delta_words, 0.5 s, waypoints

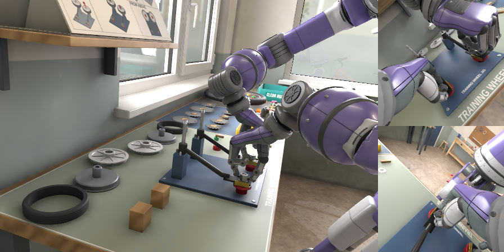R 212 293 807, 0 100 0, 100 0 -7, 15, tips 15 26 124, 15 68 125, 6 44 74, -10 40 66. L 163 292 664, 0 100 0, 83 0 -56, 15, tips 15 -25 124, 15 -68 125, 6 -43 74, -10 -40 66. Base. Camera 349, 3 27 96, 99 -10 0

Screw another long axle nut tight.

R up 1 near 1 tipleft 1 close 9t500507500i500494500m500500500r500500500 L right 0 tipaway 1 close 9t499493500i500507500m500499500r500500500
